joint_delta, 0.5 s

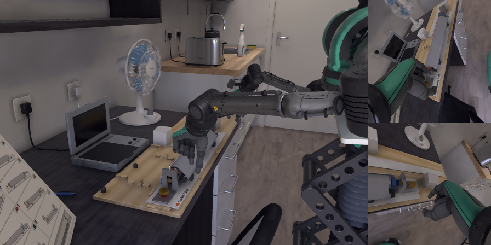R joints 15 35 -27 124 1 -103 69, 427 -236 101, -2 -2 -100, 79 -62 -1, 20, tips 15 22 125, 15 71 126, 7 44 74, -10 40 66, -21 39 60. L joints 35 83 -46 114 96 -44 -31, 421 285 130, 0 0 -100, -63 78 0, 21, tips 15 -22 124, 15 -72 125, 7 -44 74, -10 -40 66, -21 -39 59. Torso joints 266. Base. Camera 184 1005 511, 33 -89 -33, -94 -35 0

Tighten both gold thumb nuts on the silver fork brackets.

R502499499498500500499499t500500500i500500500m500500500r500500500l500500500 L501498500498500498499501t500500500i500500500m500500499r500500500l500500500 B502501500
